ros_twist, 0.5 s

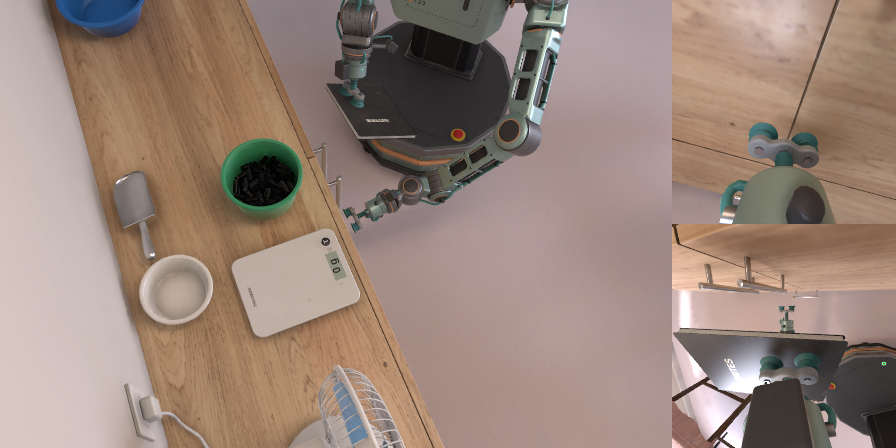R 543 -87 789, 47 15 -87, -44 -81 -38, 0. L 686 -25 445, 75 -65 -13, -65 -76 0, 40. Camera 1375 213 2018, -39 -15 -91, -40 92 1

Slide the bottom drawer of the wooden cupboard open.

right_twist: {linear: {x: 0.000, y: 0.001, z: -0.083}, angular: {x: 0.00, y: 0.00, z: 0.00}}
right_gripper: {position: 0.000}
left_twist: {linear: {x: 0.000, y: 0.000, z: -0.084}, angular: {x: 0.00, y: 0.00, z: 0.00}}
left_gripper: {position: 0.040}
